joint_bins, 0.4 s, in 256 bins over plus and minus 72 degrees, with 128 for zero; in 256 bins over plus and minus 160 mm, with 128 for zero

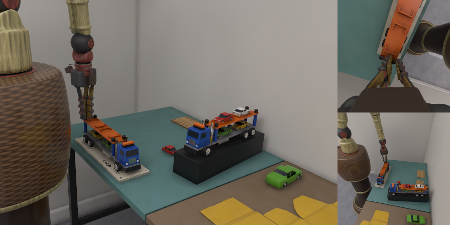R joints -18 11 61 101 0 7 97, 379 118 117, 0 0 -100, -98 -19 0, 12. Torso joints 398. Base. Camera -354 -944 573, 72 62 -33, 66 -75 4

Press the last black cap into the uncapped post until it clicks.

128 128 128 128 128 127 128 14 128 128 128 128
